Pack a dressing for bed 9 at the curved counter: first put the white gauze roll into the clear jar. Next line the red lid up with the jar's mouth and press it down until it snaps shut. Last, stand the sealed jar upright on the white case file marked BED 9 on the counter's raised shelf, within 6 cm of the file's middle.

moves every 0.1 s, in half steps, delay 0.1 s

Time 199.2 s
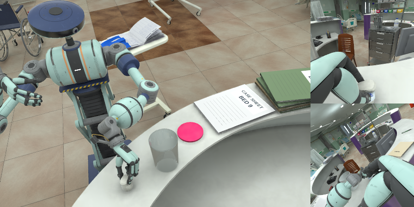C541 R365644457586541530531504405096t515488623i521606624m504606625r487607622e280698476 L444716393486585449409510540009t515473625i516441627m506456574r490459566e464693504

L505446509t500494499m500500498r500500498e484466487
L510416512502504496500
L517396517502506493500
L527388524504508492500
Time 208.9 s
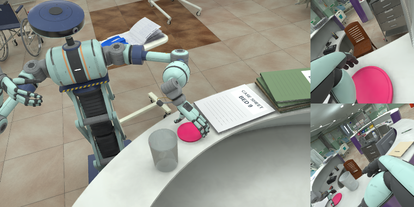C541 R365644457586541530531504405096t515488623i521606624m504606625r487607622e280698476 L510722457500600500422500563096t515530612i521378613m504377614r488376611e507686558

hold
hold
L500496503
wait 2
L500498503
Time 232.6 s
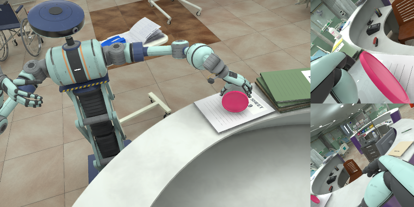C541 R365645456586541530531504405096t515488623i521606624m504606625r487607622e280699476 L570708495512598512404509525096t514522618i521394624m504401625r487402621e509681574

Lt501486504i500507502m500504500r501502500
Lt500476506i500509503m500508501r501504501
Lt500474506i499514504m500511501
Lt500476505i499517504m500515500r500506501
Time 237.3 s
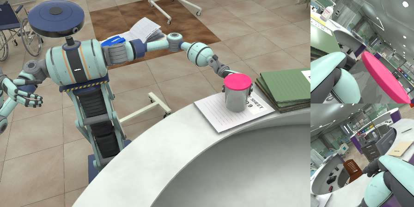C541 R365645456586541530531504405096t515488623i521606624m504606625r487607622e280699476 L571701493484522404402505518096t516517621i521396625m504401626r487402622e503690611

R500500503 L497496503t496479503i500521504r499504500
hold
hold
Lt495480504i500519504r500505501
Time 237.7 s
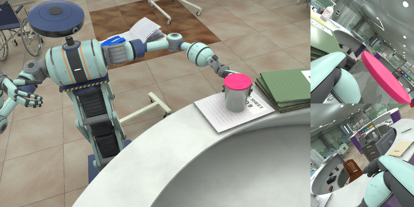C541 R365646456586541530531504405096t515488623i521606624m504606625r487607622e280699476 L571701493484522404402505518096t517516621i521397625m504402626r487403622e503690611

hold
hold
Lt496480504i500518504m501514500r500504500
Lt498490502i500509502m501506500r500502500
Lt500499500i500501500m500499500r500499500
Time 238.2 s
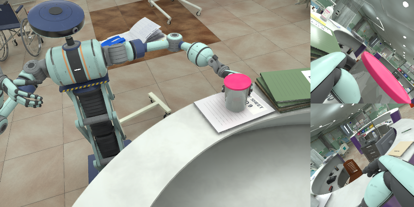C541 R365646456586541530531504405096t515488623i521606624m504606625r487607622e280699476 L570701493484522404402505518096t516517621i521396625m504402626r487403622e503690611

L497498503t500501499i500501500
Li500500501
Lt499501499i500499500m500499500r500499500
Lt500501499r500498500
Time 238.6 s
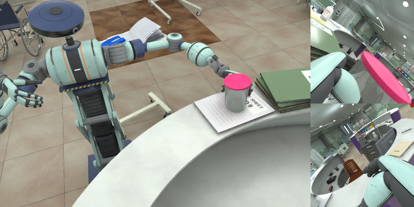C541 R365646456586541530531504405096t515488623i521606624m504606625r487607622e280699476 L570701493484522404402505518096t516520619i521393624m504400626r487402622e503690612

Lt500504497i500496498m500494500r500494500
Lt500508495i500489494m500487496r500487496
Lt501511492i500489491m500485492r500481492
Lt499509493i500483488m500487492r501486493
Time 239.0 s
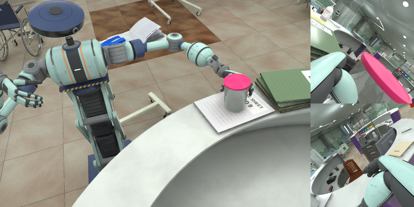C541 R365646456586541530531504405096t515488623i521606624m504606625r487607622e280699476 L570701493484522404402505518096t516526616i521390622m504391624r487393620e503690611

Lt499504497i500488491m500490493r501490494
Lt499500500i500496497r500495496
hold
Lt500499501
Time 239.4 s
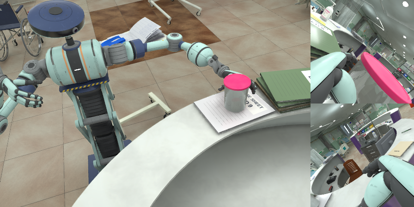C541 R365646456586541530531504405096t515488623i521606624m504606625r487607622e280699476 L570701493484522404402505518096t515532611i521378614m504379616r487379612e503690611

Lt500498501
Lt500497502
Lt500497502
L500492516
L504484533
L507476556t500499500
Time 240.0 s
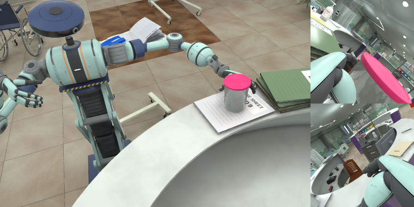C541 R365646456586541530531504405096t515488623i521606624m504606625r487607622e280699476 L571700494484522404402505518096t515528614i521379614m504379616r487378612e502690613

L509468575
L511462586
L513460585
L510468569
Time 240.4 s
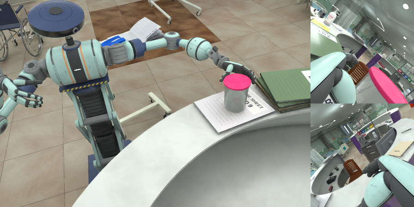C541 R365646457586541530531504405096t515488623i521606624m504606625r487607622e280699476 L573693509484522404402504518096t514527614i521379614m504379616r487378612e497691622

L508478551
L504486530
L501494514
hold
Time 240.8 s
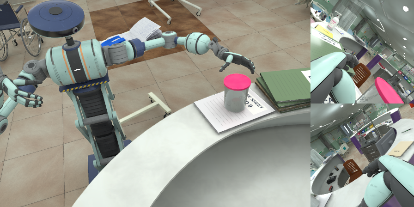C541 R365646456586541530531504405096t515488623i521606624m504606625r487607622e280699476 L575690518484522404402504518096t514527614i521379614m504379616r487378612e495692625

L500498503
hold
hold
hold
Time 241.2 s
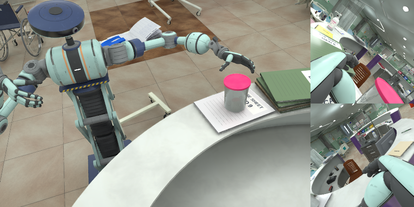C541 R365646456586541530531504405096t515488623i521606624m504606625r487607622e280699476 L575690518484522404402504518096t514527614i521379614m504379616r487378612e495692625

hold
hold
hold
hold
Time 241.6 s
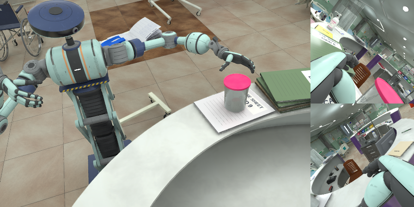C541 R365646456586541530531504405096t515488623i521606624m504606625r487607622e280699476 L575689518484522404402504518096t514527614i521379614m504379616r487378612e495692625

done
